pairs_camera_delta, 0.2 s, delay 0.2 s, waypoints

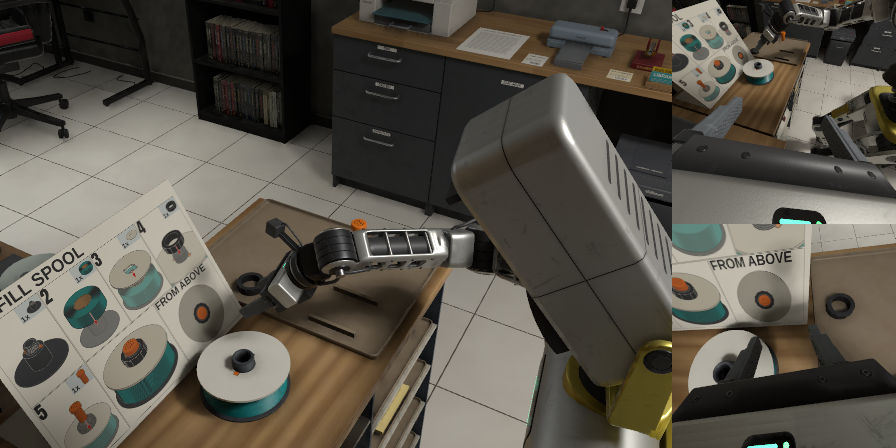R -140 129 1139, -67 42 62, 34 -57 75, 66. L -111 323 583, 17 -15 97, 94 33 -12, 110. Base. Camera 1675, 2 -82 -58

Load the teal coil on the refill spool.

R: position x=-31 y=-50 z=+130 rotation rx=-1.9 ry=-14.4 rz=-9.7 grip=+8 | L: position x=+0 y=+0 z=+0 | base forward=+0 left=+0 turn_left=+0.0
